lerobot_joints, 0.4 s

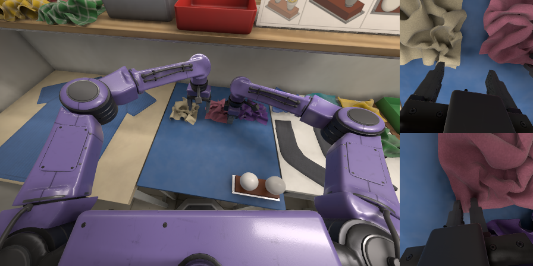R joints 90 36 81 87 -60 -97 3, 553 -158 13, 0 0 -100, 97 -23 0, 16. L joints 102 8 74 66 -42 -99 74, 568 4 87, 0 0 -100, -20 -98 0, 73. Torso joints 623. Base. Head 0 57. Camera 119 0 565, 54 0 -84, 0 -100 0
{"right_j1.pos": 90.2, "right_j2.pos": 36.4, "right_j3.pos": 80.7, "right_j4.pos": 87.0, "right_j5.pos": -59.9, "right_j6.pos": -96.7, "right_j7.pos": 3.1, "right_grip.pos": 17, "left_j1.pos": 102.5, "left_j2.pos": 8.4, "left_j3.pos": 73.6, "left_j4.pos": 66.4, "left_j5.pos": -42.4, "left_j6.pos": -98.6, "left_j7.pos": 73.9, "left_grip.pos": 78, "t1.pos": 623.2, "forward.pos": 0.0, "left.pos": 0.0, "turn_left.pos": 0.0, "pan.pos": 0.0, "tilt.pos": 57.4}

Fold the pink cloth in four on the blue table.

{"right_j1.pos": 90.0, "right_j2.pos": 36.4, "right_j3.pos": 80.6, "right_j4.pos": 87.0, "right_j5.pos": -60.3, "right_j6.pos": -96.3, "right_j7.pos": 3.0, "right_grip.pos": 23, "left_j1.pos": 102.4, "left_j2.pos": 8.3, "left_j3.pos": 73.6, "left_j4.pos": 66.2, "left_j5.pos": -42.3, "left_j6.pos": -98.7, "left_j7.pos": 73.8, "left_grip.pos": 78, "t1.pos": 623.1, "forward.pos": 0.0, "left.pos": 0.0, "turn_left.pos": 0.0, "pan.pos": 0.1, "tilt.pos": 57.4}
